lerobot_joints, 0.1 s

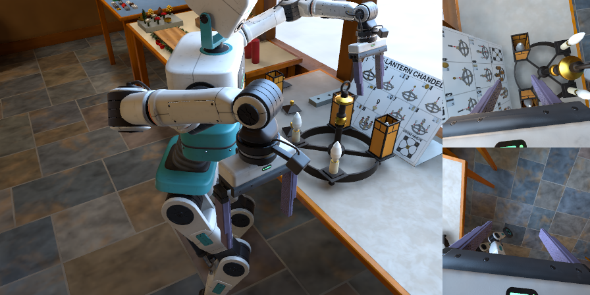R joints 31 126 -24 81 -60 106 -152, 234 -619 1145, 0 0 -100, -77 -64 0, 128. L joints 109 36 -99 77 -71 79 -15, 581 165 1024, 17 -24 -96, -82 -57 0, 79. Torso joints 326. Base. Camera 264 -1138 1701, -14 80 -59, 99 13 -5
{"right_j1.pos": 30.6, "right_j2.pos": 126.4, "right_j3.pos": -23.5, "right_j4.pos": 80.7, "right_j5.pos": -60.4, "right_j6.pos": 105.7, "right_j7.pos": -152.2, "right_grip.pos": 100, "left_j1.pos": 109.5, "left_j2.pos": 35.9, "left_j3.pos": -99.0, "left_j4.pos": 77.2, "left_j5.pos": -71.2, "left_j6.pos": 79.3, "left_j7.pos": -14.5, "left_grip.pos": 62, "t1.pos": 325.8, "forward.pos": 0.0, "left.pos": 0.0, "turn_left.pos": 0.0}

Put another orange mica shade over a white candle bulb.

{"right_j1.pos": 30.4, "right_j2.pos": 126.5, "right_j3.pos": -23.3, "right_j4.pos": 80.6, "right_j5.pos": -60.4, "right_j6.pos": 105.8, "right_j7.pos": -152.2, "right_grip.pos": 100, "left_j1.pos": 113.3, "left_j2.pos": 44.6, "left_j3.pos": -101.2, "left_j4.pos": 84.8, "left_j5.pos": -70.3, "left_j6.pos": 83.8, "left_j7.pos": -15.7, "left_grip.pos": 67, "t1.pos": 325.1, "forward.pos": -0.1, "left.pos": 0.0, "turn_left.pos": 0.0}
